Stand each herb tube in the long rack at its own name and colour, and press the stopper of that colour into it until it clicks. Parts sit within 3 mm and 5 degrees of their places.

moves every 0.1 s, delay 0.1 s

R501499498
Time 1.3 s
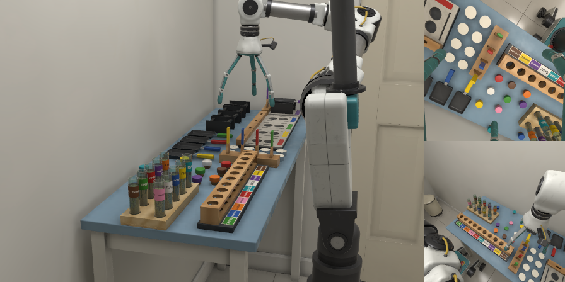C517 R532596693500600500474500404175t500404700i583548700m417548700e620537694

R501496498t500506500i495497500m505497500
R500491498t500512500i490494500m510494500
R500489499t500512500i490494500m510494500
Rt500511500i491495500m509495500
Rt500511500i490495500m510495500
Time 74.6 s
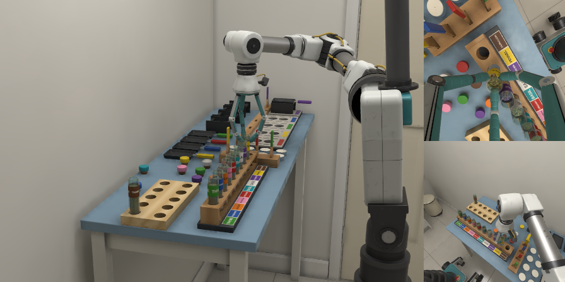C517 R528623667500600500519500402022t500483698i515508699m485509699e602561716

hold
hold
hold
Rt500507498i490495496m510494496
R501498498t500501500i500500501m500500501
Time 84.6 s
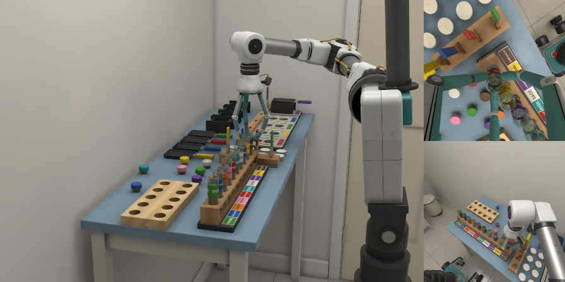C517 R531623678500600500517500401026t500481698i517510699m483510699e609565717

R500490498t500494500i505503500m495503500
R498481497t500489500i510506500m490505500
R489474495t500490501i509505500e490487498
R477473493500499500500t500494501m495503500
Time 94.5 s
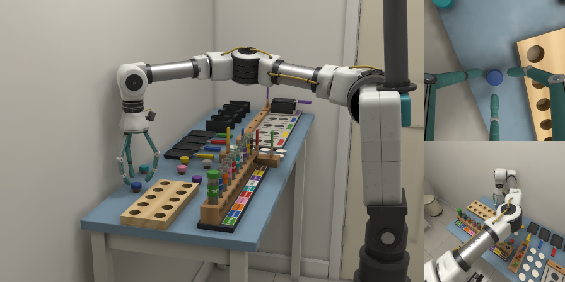C517 R446643636500600500546500411052t500468699i528516699m472517700e530565669

R501519499t500511500i490495500m510494500
R501519499t500512500i490494500m511494500
Rt500506500i495497500m505497500
Rt500510497i487492496m513492496
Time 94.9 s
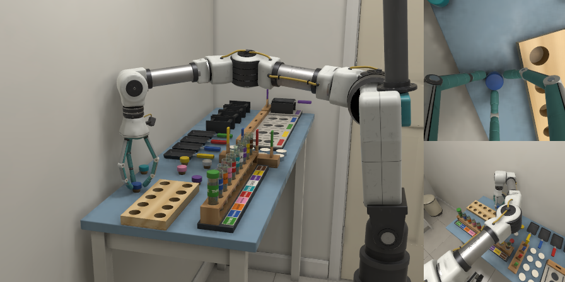C517 R446648636500600500546500411029t500480699i519511700m482511700e530568669

R501498498t500524491i469482486m531482486
R501490498t500538482i453473473m547473472
R503478497t500538482i452472471m549471470
R507459494500501500500i452472471
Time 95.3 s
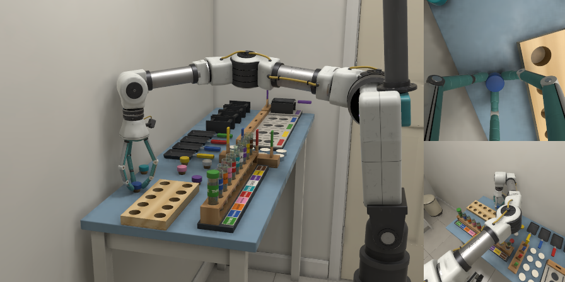C517 R446647636500600500546500411024t500484697i517510699m484511699e530567669

R513446489500503500500t500535485i451472471m548469470
R522440482501504500500
R531443474502505500500e513465506
R540450467503506500500
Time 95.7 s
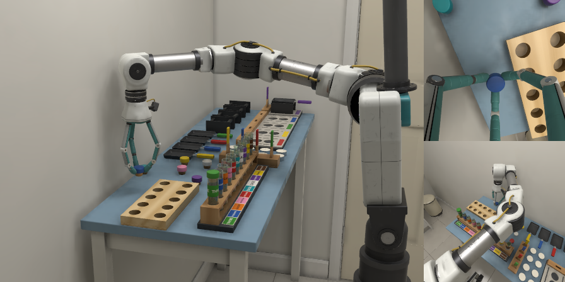C517 R451630632499600501543501410024t500484697i517510699m484511699e533556671

R546458463503506500500
R550468459503506501500
R552475457502506501500
R554481456502507500500
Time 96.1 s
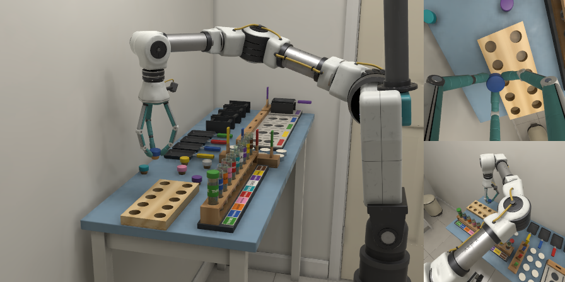C517 R466616620498600504536505407024t500484697i517510699m484511699e538546673

R555486454502507500500
R556490454503506500500
R556494453503506500500t500534485i451473470m549469469e501483490
R556497454503506500500
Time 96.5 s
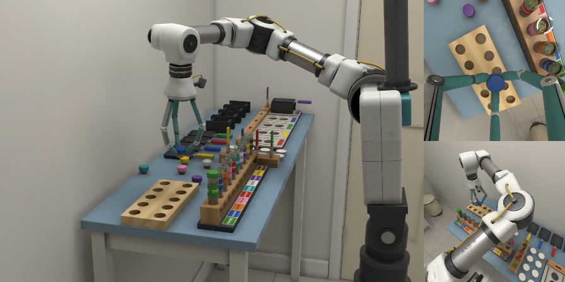C517 R485611605497600508529508405024t500484697i517510699m484511699e539540671

R554500456502506500500
R544504464502506500500
R532506474502506500500
R518505485
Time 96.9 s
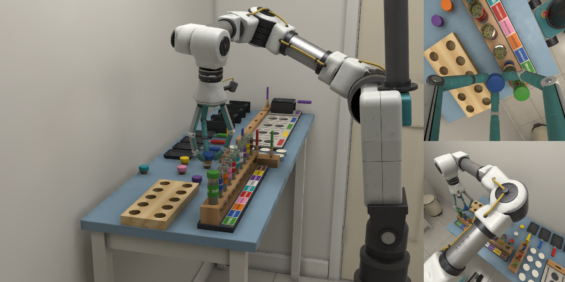C517 R503612592496599511522512403024t500484697i516510698m483511699e538535665

R508502493501503499500
R503500497500501499500
R501499499
hold
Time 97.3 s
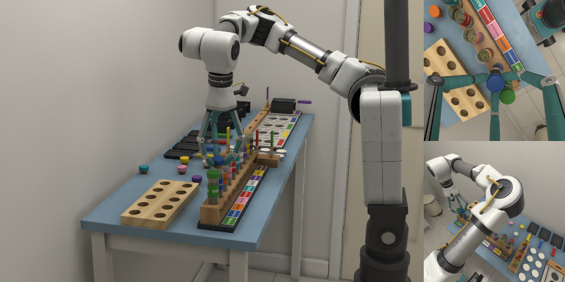C517 R506613589498599512519512403024t500484697i516510698m483511699e537535664

hold
hold
R500502499
R500505500
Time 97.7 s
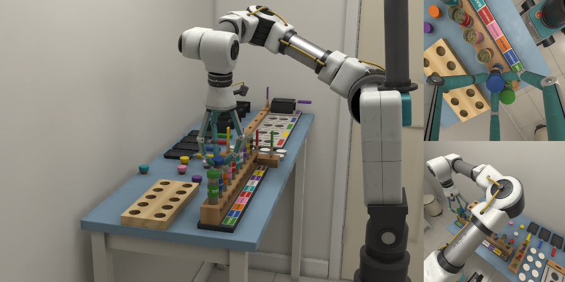C517 R506613590498599512519512403024t500484697i516510698m483511699e537535664

R501508500
R501509500499500500500
R501509502494500499500t500534486i450474471m550470469
R500509504488500498500
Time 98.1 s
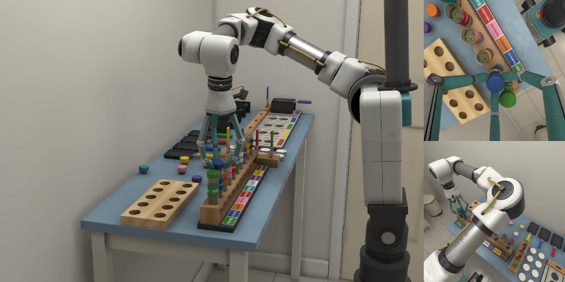C517 R506616590498599510519510402024t500484697i516510698m483511699e537537666

R500511504489501498500
R500512502
R501512499498500500500
R500513498
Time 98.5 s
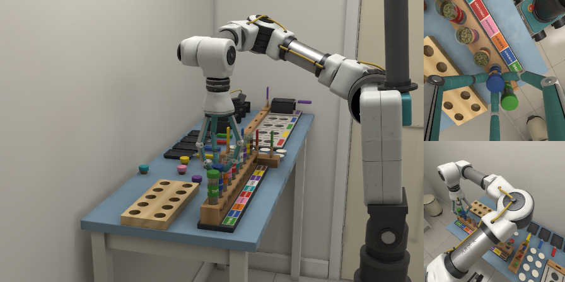C517 R506619590500600500518500402024t500484697i516511698m483511699e539542673

R500513499t500536483i453471472m549471471
hold
hold
hold
R500505499t500528489i463479482m538478481
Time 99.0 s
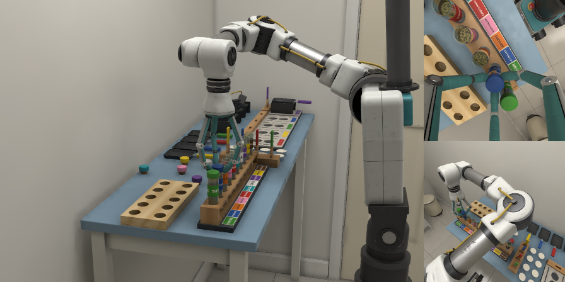C517 R506619590499600499518499402024t500483697i516509698m484510698e539543673

R500500499t500510497i487492496m514492496
R501499499t500499500i500500501m500500501
R501500499t500499500i501500500m499500500
Rt500499500i501501500m499501500
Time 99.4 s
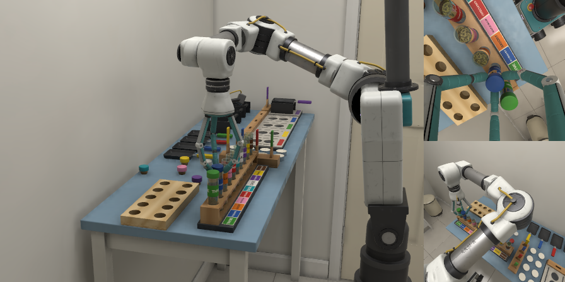C517 R506619590500600500519500402029t500481697i518510699m482511699e539543673

R501498499t500499500i501501499m499501499
R501490500t500494501i505503500m494503500
R501482503500499500500t500488501i509506500m491505500
R501474515500494500500t500490502i507504501m493504501
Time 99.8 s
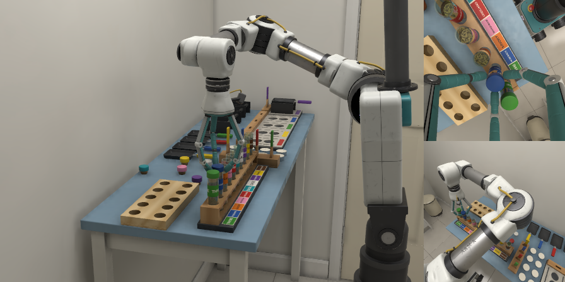C517 R506617591500600500519500402042t500473698i524514698m476514699e539542673

R501473529500489500500
R500480546500484500500
R500490557500481500500e532510540
R500499564501480500500e536514543
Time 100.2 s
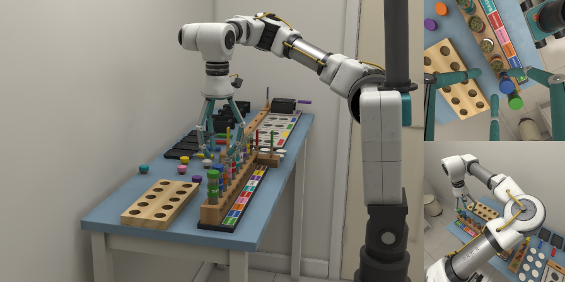C517 R505610604500600499535500406051t500468699i528516699m472517700e547542683

R500503566501480500500t500499500e538517542
R500506566501480500500e537520538
R500510564501480500500i501501500e537523536
R500516563501480500500e536522531
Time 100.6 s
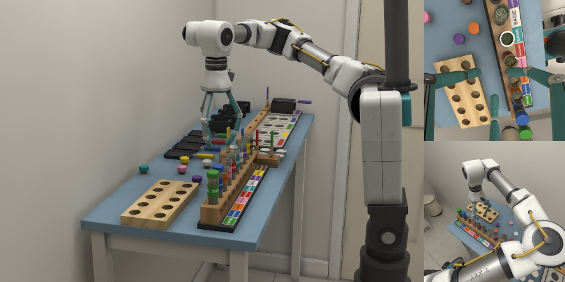C517 R505612628500600500556500417052t500467699i528516699m472517700e560548697

R500522560501480500500
R500534552501480500500
R500544542501480500500
R500554526501480500500
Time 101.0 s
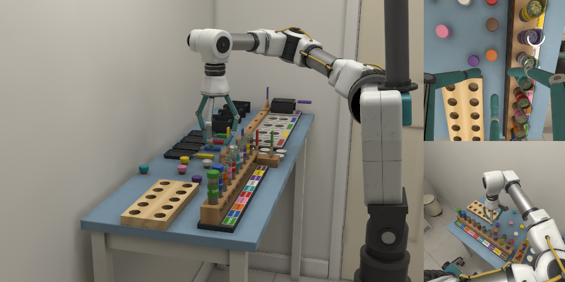C517 R504625648500600500576500435052t500467699i528517699m472517700e570557705

R501557512501480500500
R501550503500480500500
R501537499500481500500
R501520499500486500500
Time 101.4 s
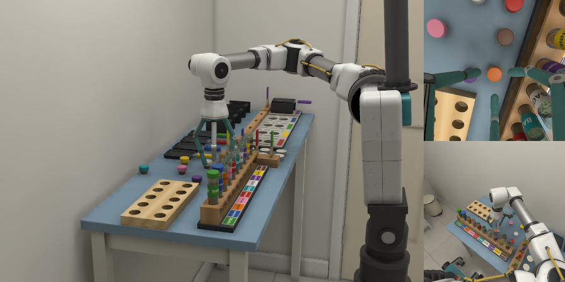C517 R504640650500600500588500452052t500467699i528517699m472517700e572565708

Re502500501
hold
R501499498
hold
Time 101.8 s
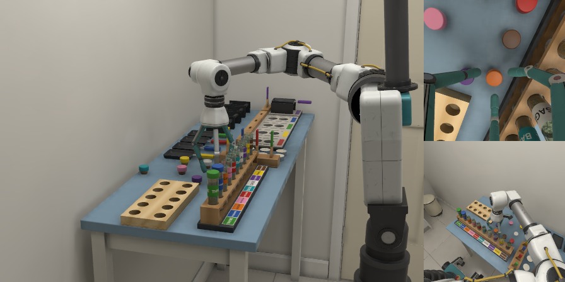C517 R504642650500600500591500458052t500467699i528517699m472517700e572565707

hold
R500510498t500505500i496497500m505497500
R500520498t500511500i491495500m510494500
R500519498t500511500i490494500m510493500
R500510499t500511500i490494500m509494499
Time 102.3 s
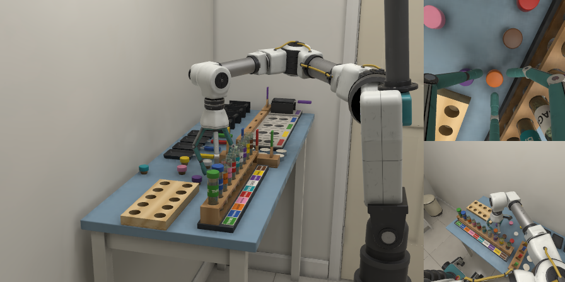C517 R504647650500600500591500458036t500476699i522513699m479512700e571567707

Rt500504500i496498500m505497499
R501499499t500506498i492495497m509495497
R501494499t500521492i472484488m528484488
R501487499t500536484i456474476m545474475
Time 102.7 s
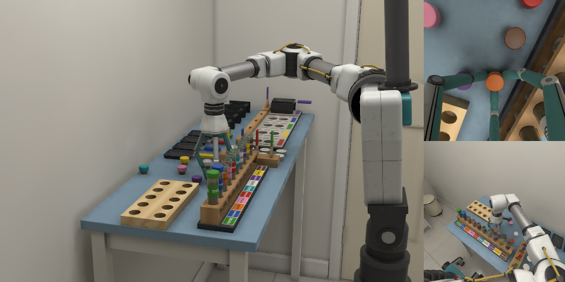C517 R504648650500600500591500458027t500481699i518510699m483509699e571567707

R501473498t500539481i451471470m550472469
R501461497t500537483i451471470
R501452495500502500500m549471470
R501448492500505500500i450470470
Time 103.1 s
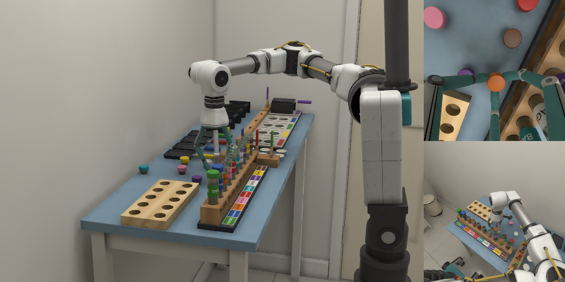C517 R504637650500600500590500457024t500484697i517511699m485510699e572563707

R502449485501510501500t500535485
R503451477501516502500
R504456468502520502500e487475487
R505461461502522502500e484473485
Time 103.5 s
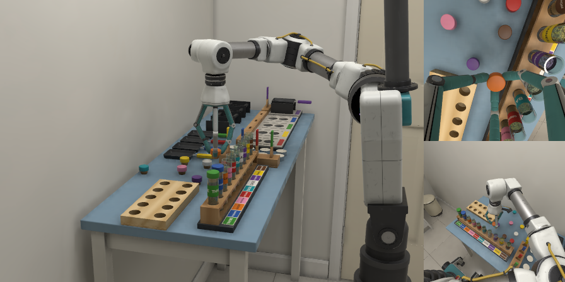C517 R504622645498600501584502446024t500484697i517511699m484510699e569556704

R505469455502523502500
R505475450502523502500
R505483447502522502500i451469469m550472469
R505488446502522501500
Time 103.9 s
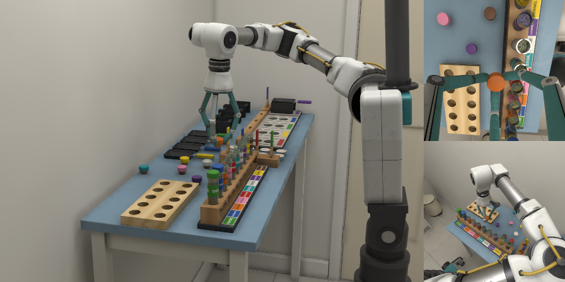C517 R506612630496600504567505426024t500484697i517511699m484510699e560547696

R505492445502522501500
R506495445502523501500e470479463
R505500447502523502500
R505504452502523502500
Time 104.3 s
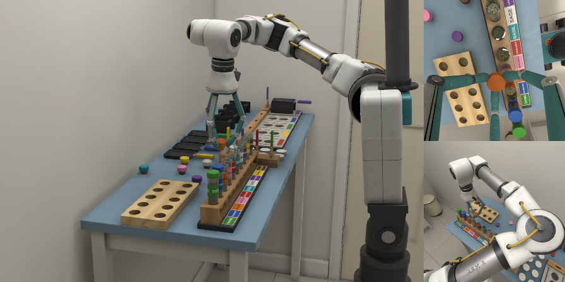C517 R508609612496600508545509411024t500484697i518511699m485510699e549539683

R504508464502522501500
R503510478502521501500
R501508490502515500500
R501504496t500534485i449470469
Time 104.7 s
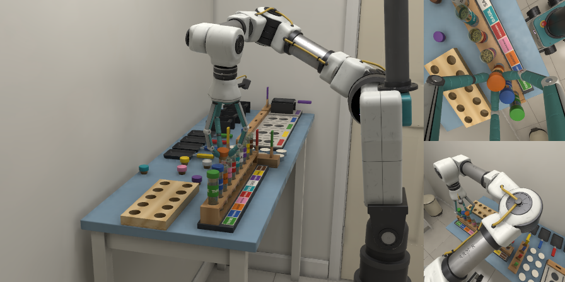C517 R509612601497599512520512403024t500484697i518511699m485510699e543536674

hold
hold
hold
R500502500
R500504500
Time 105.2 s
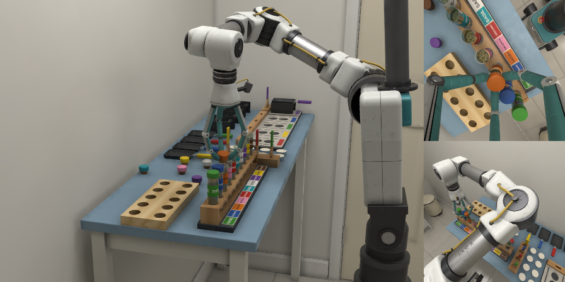C517 R509613600498599512516512402024t500484697i517511699m485510699e543536674

R500507500
R500509500499500500500
R500509502493500500500
R500509504488501499500t500534486i449470468m551473469
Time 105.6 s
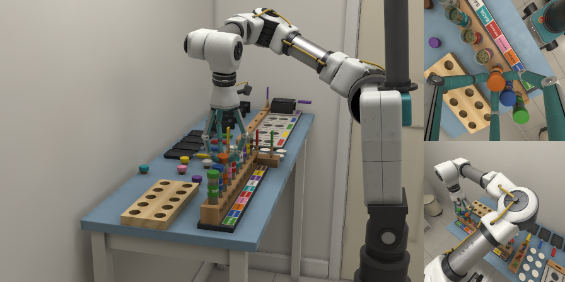C517 R509616601498599511516512402024t500484697i517511699m485510699e543539676

R500510504489501499500
R501512502493500499500
R501512499t500533486i450470469
R501513498
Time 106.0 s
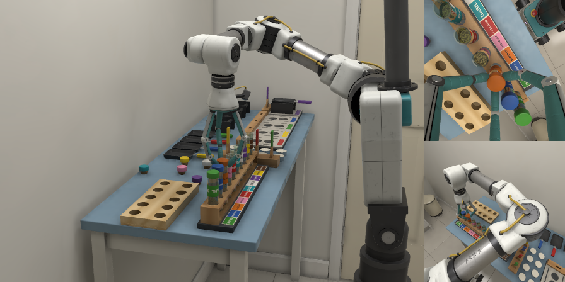C517 R509619601499600500516500401024t500484697i517511699m485510699e546544682

hold
Rt500537483i452472472m548472471
hold
hold
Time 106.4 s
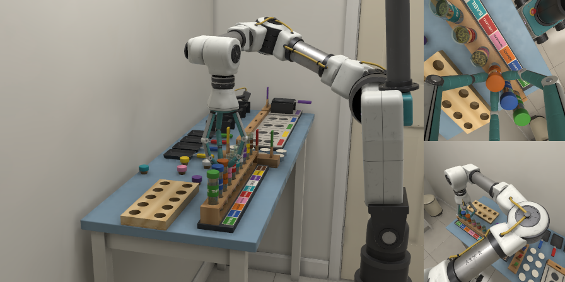C517 R509619601499600499516499401024t500483697i517510698m485509698e545545682

R500505499t500520494i474485490m526485489
R500500499t500500501i500500501m500500501
R500499499t500499500
Rt500499500i501500500m499500500
Rt500499499i501500499m499500499
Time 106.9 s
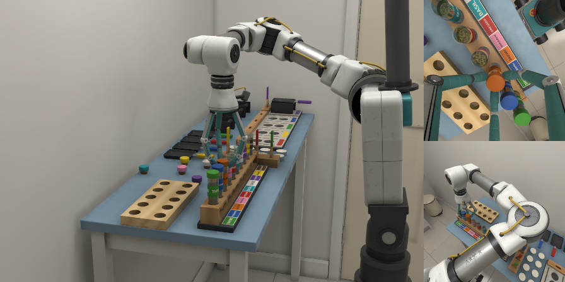C517 R509619601500600499516499401029t500480698i520512699m483510699e545544682

R502497499t500498500i501501499m499501499
R501490499t500489501i507504500m490506500
R500481502t500488502i508504501
R494474514t500492502i506503501m493504501
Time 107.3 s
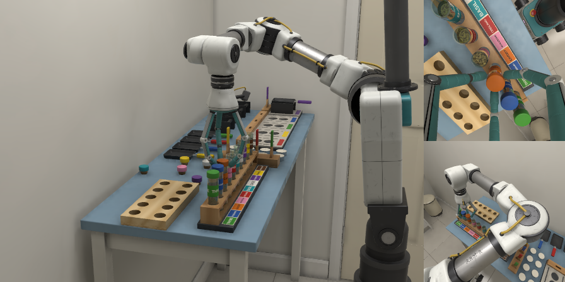C517 R509618601500600500516500401042t500473698i524514699m477514699e546543682

R489474529t500498501
R482481545500499500500
R478490555e525507526
R476497560501498500500
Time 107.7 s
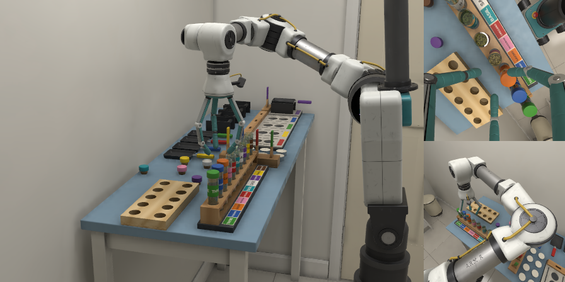C517 R504610612500600499517499401051t500468700i528516699m472516699e552543689

R476501561501498500500
R476504561
R475507561501498500500
R475510561
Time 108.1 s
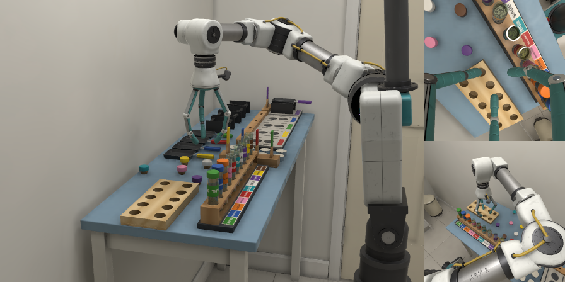C517 R495611633500600499519499402051t500468700i528516699m472516699e559548696

R476514560
R477519559501499501500
R478524556501498501500
R479532552e505517508
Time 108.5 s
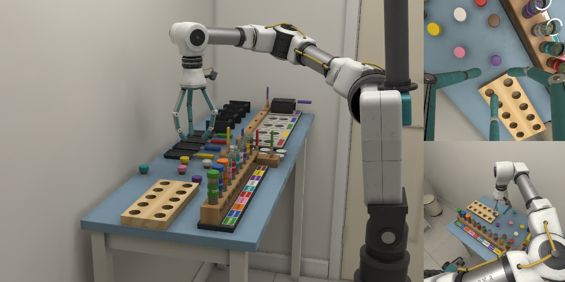C517 R486616655500600499520499402051t500468700i528516699m472516699e563553700

R481539547e502518506
R485548538501499500500
R489552528501498501500
R494547516
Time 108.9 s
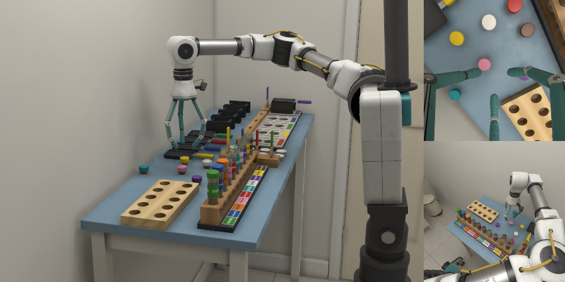C517 R480630670500600500522500402051t500468700i528516699m472516699e563560702

R497535507500498501500
R499519501
R500508499
hold
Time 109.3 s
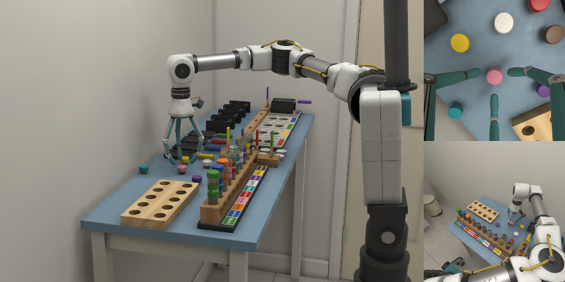C517 R478642674500600500524500403051t500468700i528516699m472516699e563564702

hold
hold
R501509499t500506500i495498500m505497500
R501519498t500511500i491495500m510494500
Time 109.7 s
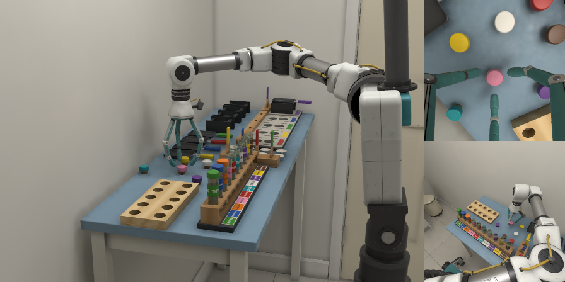C517 R478643674500600500524500403048t500470700i527516699m474515700e563564703

R501519499t500512500i490494500m510494500
Rt500505500i491494500m509495500
Rt500510497i488493496m513493496
R501498498t500525490i470483486m530483486
